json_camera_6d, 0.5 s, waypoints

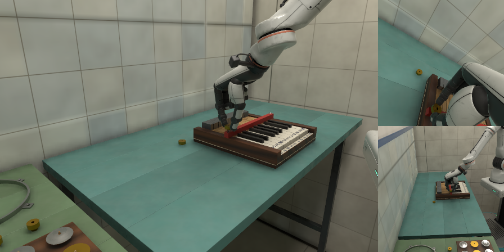R 121 -11 831, 1 94 35, -52 -29 80, 9, tips 21 43 177, 22 82 178, 9 64 89, -14 61 79, -31 60 72. Base. Camera 350, -1 -95 -31
{"arm": {"position": [0.121, -0.011, 0.831], "rotation": [-0.853, 0.188, -0.486, -0.521, -0.294, 0.801], "gripper": 0.009, "thumb": [0.021, 0.043, 0.177], "index": [0.022, 0.082, 0.178], "middle": [0.009, 0.064, 0.089], "ring": [-0.014, 0.061, 0.079], "little": [-0.031, 0.060, 0.072]}, "base": [0.000, 0.000, 0.000]}

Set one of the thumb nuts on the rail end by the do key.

{"arm": {"position": [0.122, -0.008, 0.831], "rotation": [-0.853, 0.192, -0.485, -0.521, -0.288, 0.804], "gripper": 0.014, "thumb": [0.020, 0.038, 0.177], "index": [0.024, 0.087, 0.178], "middle": [0.009, 0.064, 0.093], "ring": [-0.014, 0.060, 0.082], "little": [-0.031, 0.059, 0.075]}, "base": [0.000, 0.000, 0.000]}
